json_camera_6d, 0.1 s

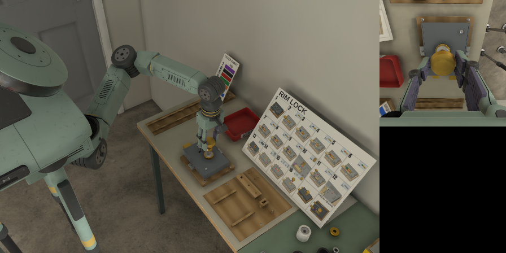R 72 53 1303, 1 70 71, -84 39 -38, 45. Base. Camera 1106, -1 -70 -72
{"arm": {"position": [0.072, 0.053, 1.303], "rotation": [0.548, 0.593, -0.590, -0.836, 0.394, -0.381], "gripper": 0.045}, "base": [0.000, 0.000, 0.000]}

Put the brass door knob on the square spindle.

{"arm": {"position": [0.072, 0.055, 1.305], "rotation": [0.555, 0.589, -0.588, -0.832, 0.405, -0.380], "gripper": 0.035}, "base": [0.000, 0.000, 0.000]}
